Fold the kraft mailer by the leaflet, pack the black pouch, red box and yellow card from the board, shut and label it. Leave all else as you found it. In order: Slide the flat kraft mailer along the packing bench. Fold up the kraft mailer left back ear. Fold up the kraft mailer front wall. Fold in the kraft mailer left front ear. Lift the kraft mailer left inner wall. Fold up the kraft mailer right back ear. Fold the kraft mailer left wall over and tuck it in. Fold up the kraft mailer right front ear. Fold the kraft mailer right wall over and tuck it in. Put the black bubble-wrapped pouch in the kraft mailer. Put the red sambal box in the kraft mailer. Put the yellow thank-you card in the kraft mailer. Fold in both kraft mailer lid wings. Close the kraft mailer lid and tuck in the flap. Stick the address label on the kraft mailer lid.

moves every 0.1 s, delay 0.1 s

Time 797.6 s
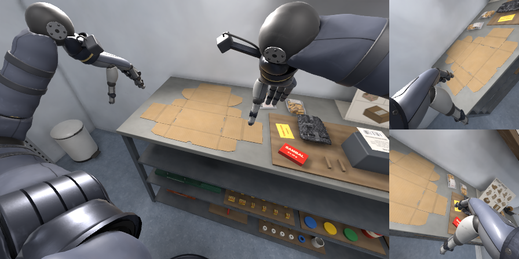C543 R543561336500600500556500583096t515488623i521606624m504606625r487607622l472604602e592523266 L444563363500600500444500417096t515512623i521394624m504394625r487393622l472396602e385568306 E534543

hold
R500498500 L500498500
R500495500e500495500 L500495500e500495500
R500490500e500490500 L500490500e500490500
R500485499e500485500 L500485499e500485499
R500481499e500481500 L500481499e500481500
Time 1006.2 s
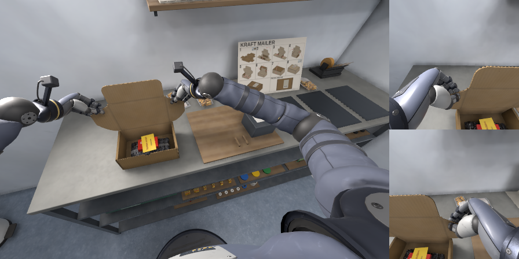C550 R477598372436577502502499600000t515538624i521550625m505553624r487553623l472558609e582584322 L411598356556576531548501412000t516462623i520449624m503448625r488446621l473443609e368575244 E484550

hold
Rm500497499r501495498 Li500508497
hold
R501500499 L499499499
hold
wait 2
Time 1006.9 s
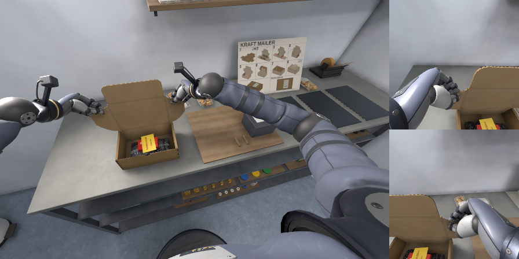C550 R477598372436577502502499600000t516538624i521551625m504553625r488553622l472558609e582584321 L411598356556576531548501412000t516462624i521450624m504448625r488447621l473444609e368575244 E484550

Re498505498
Re493516495
R500499499e489524492
Re487525491
Re485525490
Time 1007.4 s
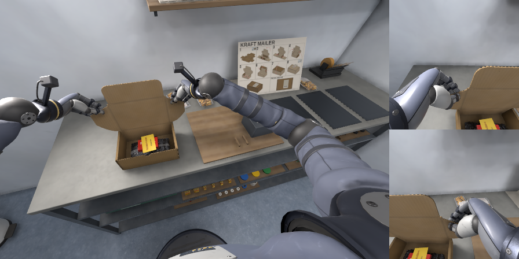C550 R477598372436577502502500600000t516538624i521551625m504553625r488553622l472558609e579590319 L411598356556576531548501412000t516462624i521450624m504448625r488447621l473444609e368575244 E484550

Re483525489
R501500499501505500500e484521491 L501500498500496500500
R501500497500512500500 L502500496499488500500
R500499495500517500500t502520492i498488495m500498499r500494497 L502500495499482500500e501502501
R500500494500519500500 L503500495500481500500
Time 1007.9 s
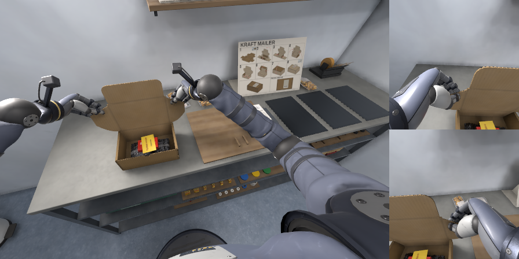C550 R478598372436577507511499599000t516538624i521550625m504553625r488553623l472558609e571601315 L411598355554577535555500416000t516462624i521450624m504448625r488447621l473444609e368576244 E484550

R500500494500520500500 L503500495500481500500
R499500494500520500500 L504500495500480500500
R499500494500519500500 L504500495500480500500
R498501493500519500500 L505500495500481499500
R497501492500519500500 L507500494500481499500
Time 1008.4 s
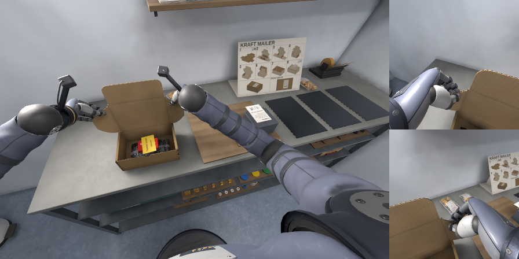C550 R477598369444576532548499588000t515538624i519550625m504553625r487554622l472558609e557605314 L412598353535576554583501444000t515463624i521450624m504448625r488446621l473443609e372581249 E484550

R495501490499519500500 L509500493500481500500
R491501487500519500500i501489495m500499500r502493497 L513501492500481500500e516509524
R487502484501519501500e460506491 L518502492501481500500e519509528
R486505479503517502500e455521472 L522505487503483500500i499509496
R488509472505514502500i498485494m500498499e460531457 L523509480505487500500t502484494i499511495
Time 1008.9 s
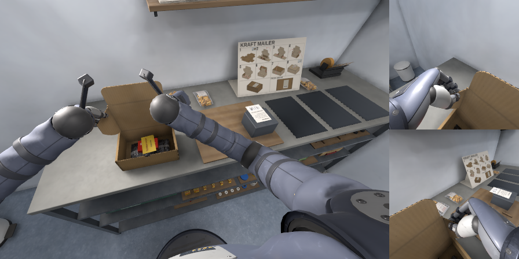C550 R475598364457575550575499567000t516540624i522552626m504553625r488552621l472558609e543607312 L416598350516575564597501475000t516461623i521448625m504448625r488448621l473444609e378585259 E484550

R493514469507508502500t501517493i498486494r500497498e479528459 L519514476507492501500t501485494i498513494r500500501
R497518472507502502500 L514519477507497501500t500485494i498512495m500504498r500499501
R500522477507499501500t499515494i499482493m500497499r500501500 L511522480506500501500
R501524480507499501500 L509524481506502502500t499485494i500514494r500501500
R500527482506498501500 L507527483506502502500
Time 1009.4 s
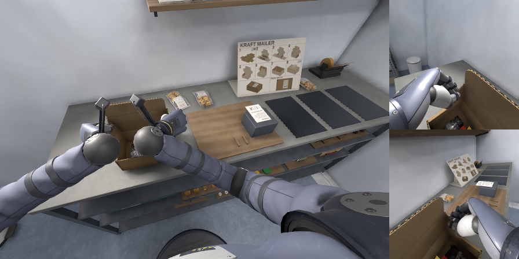C550 R475604351463566566584494553000t519542623i523557627m504553625r488548619l472558609e536620295 L423603338503566575599505491000t517460623i520446625m504449624r488449621l473444609e382593258 E484550

R499529484506498501500e519516476 L506529486506502501500
R500529486507498501500 L506529487506502501500t498486494i498514494m500502499r500501499e502517477
R502530487507498501500t497515494m500499499r500501501 L506529488506502502500e505521474
R501524491505498501500 L505523491505502502500i498516493e505516479
R499513496i495481492 L504512497e502507490
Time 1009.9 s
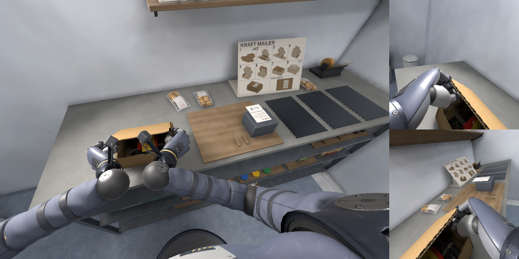C550 R477617342461554575585489552000t518541624i524556627m504553625r488549620l472558609e546627284 L424617329501555584599510492000t517460623i521445625m504449625r488451620l473444609e383602245 E484550

hold
Ri497479491r500499500 L503502501
hold
Ri501478491
Rt500507497i502488496m500499500 L503500501t499493497i498508497m500502499
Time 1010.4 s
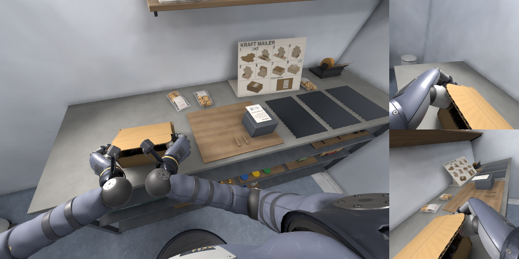C550 R478620341461552576585489552000t515542624i517556626m504554625r488550621l472558609e548628283 L425619328501553585599511492000t516461623i522446625m504449625r488451620l473444609e383604242 E484550

R498500500499498500500t499500500i499500500m500500501r500501500 L503498501t500501500i500501500m500501500e502503498
Rt498499500i497501500m500502500r500502500l500502500 L503498501t500501500i500499500m500498500r500498500l500498500e502504497
Rt499497500i498502500m500503500r500504500l500503500 Lt500502500i501498500m500497500r500497500l500497500
Rt499496499i499504499m500504499r500505500l500505500 Lt500503500i500497499m500496499r500495500l500495500
Rt500492500i499508498m500508499r500511500l500508500 Lt500507500i500494499m500491500r500491501l500493500
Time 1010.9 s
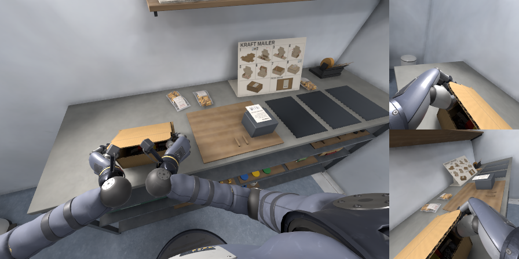C550 R477619341460553575584489553004t516539624i518560627m503556626r488552621l472560609e548628283 L425618328501553585599511491004t516463623i522442626m504446625r488448620l473442609e384605242 E484550

R500500500t500493501i501507498m500507500r500509501l500504500 Lt499505500i499494499r500490501
Rt500495501i503503499m500504500r500507501l500502500 Lt499504501i499495500m500494501l499496500
Ri503499500 Li499499501r500496501
Ri502497500 L501500501
Rt500499500
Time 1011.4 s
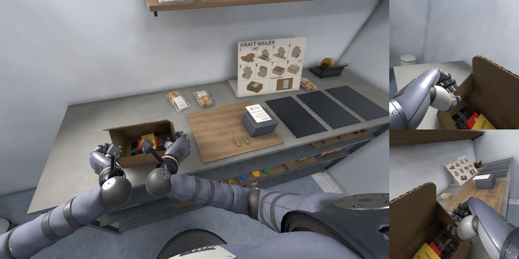C550 R477619341460553575584489553018t515532624i520566625m503563625r488563622l472566609e548628283 L425619328502553585599511491018t515469624i521436625m504437625r488438621l473435609e384605242 E484550

hold
Rr499501500
hold
R501498498 L500499497
R508490486 L499491484e500506484
R518481474e506509477 L494483471e500510468
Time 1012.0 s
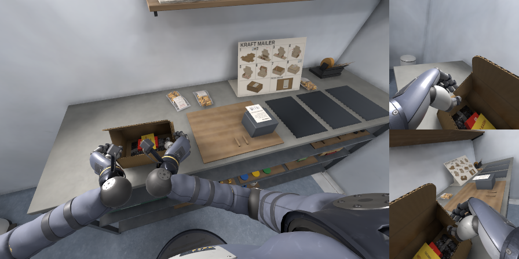C550 R479618338460553574584489553017t515531624i521563625m503563625r487564622l472566609e549628282 L426617325502554584599511490018t515470624i521437626m504437625r488437622l472434609e384606239 E484550

R530478474501499498500e515512465 L477485471e490499455
R537481482502498496500e525507475 L463492479e477481456
R525489492 L473497491500501500500
hold
L500501502
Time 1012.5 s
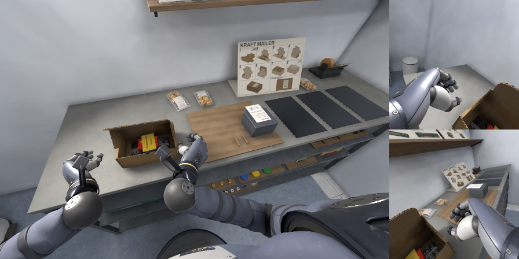C550 R491610330460554574582485555018t515531624i521563625m503563625r487564622l472566609e557631272 L414613317503554584599511489018t515470624i521437626m504437625r488437622l472434609e377601223 E484550

hold
hold
hold
L500500500
L499500500
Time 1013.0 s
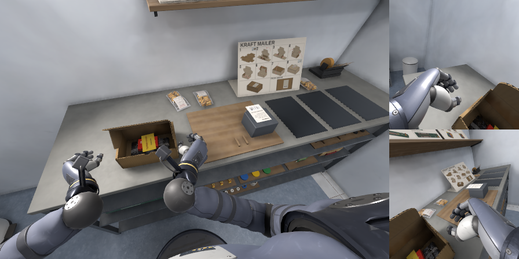C550 R491610330460553575582485555018t515531624i521563625m503563625r487564622l472566609e557631272 L414613317503554584599511490018t515470624i521437626m504437625r488437622l472434609e377601223 E484550

hold
hold
hold
hold
R502493497503496493500t500491500i500509500m501509500r500509500l500509500e505500501 L488502504500507500500t500508500i500492500m500492500r500492500l500492500
R503487494506492487500t500488500i500512500m501512500r500510500l500512500e508500496 L477504508499515500500t500516500i500484500m500485500r500486500l500485501
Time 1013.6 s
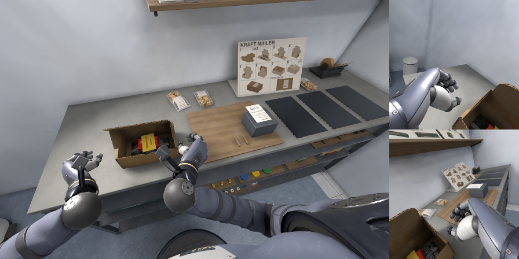C550 R491610330460553574582485555018t515531624i521563625m503563625r487564622l472566609e557631272 L414613316503554584599511490018t515470624i521437626m504437625r488437622l472434609e377601223 E484550

R500485493508491485500r500509500e509499499 L479504510499518500500t500521500i500479500m500483500r500480500l500480500
R497486494508491485500e506500499 L486504512499518499500m500485500r500485500
R496486496508491485500e504500497 L490504514498519499500
R495487496507492485500 L491505515498519500500
R494487496507492485500 L491505515499519500500l500499500
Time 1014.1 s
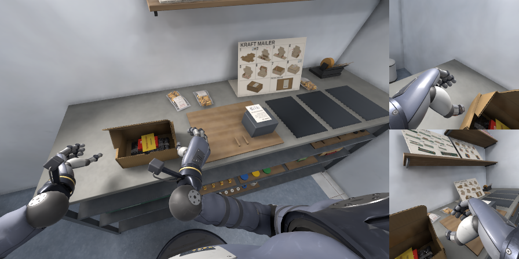C550 R491602328463554575565457563041t515519624i521575625m504575625r487575622l472578609e560631271 L406616322529555578591510459061t515491625i521415626m504415625r488415622l472413609e366580213 E484550

R494487496508491485500 L490504515499519500500
R493488495508491485500 L490504515498519500500
R492487495507491485500 L492504516498518500500
R488487495507491485500 L492505516499518499500
R485488495507491486500e496494517 L492505515499518499500
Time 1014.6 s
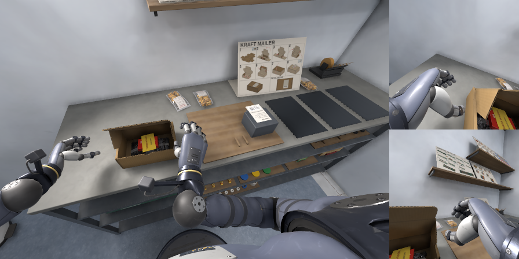C550 R487595325466554577538432563041t515519624i521575625m504575625r487575622l472578609e563629277 L402619330554558561571508430063t515492624i521414626m504414625r488414622l472412609e364572213 E484550

R483491494505493489500e492496514 L493503512499515500500
R483493495504495492500 L496501510500511500500
R483494496504496493500 L497501508500508500500
R482494495503496493500e485495514 L497501507500508500500
R474493494503495493500e478494516 L497502509499510500500
